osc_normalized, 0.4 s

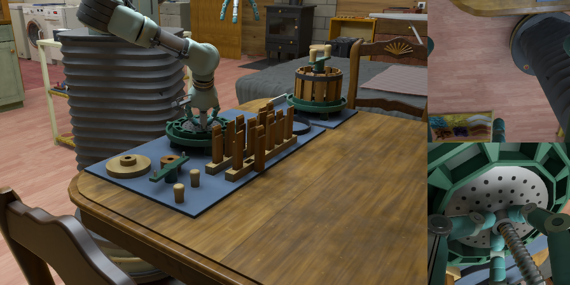R 388 -340 780, -13 40 -91, -27 87 42, 19, tips 0 -13 142, 18 8 146, -18 8 146. L 413 197 1044, 0 0 -100, 0 -100 0, 142, tips 0 82 147, 71 -41 147, -71 -41 147. Base. Camera 664 -1477 1186, -19 91 -37, 98 20 -1

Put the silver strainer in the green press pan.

[0.004, 0.003, -0.023, 0.000, 0.000, 0.000, 0.94, 0.000, -0.007, 0.005, 0.000, 0.000, 0.000, 0.000, 0.000, 0.000, 0.000, 0.000, 0.000, 0.000, 0.000, 0.000, -1.00, 0.000, 0.000, 0.000, 0.000, 0.000, 0.000, 0.000, 0.000, 0.000, 0.000, 0.000, 0.000]
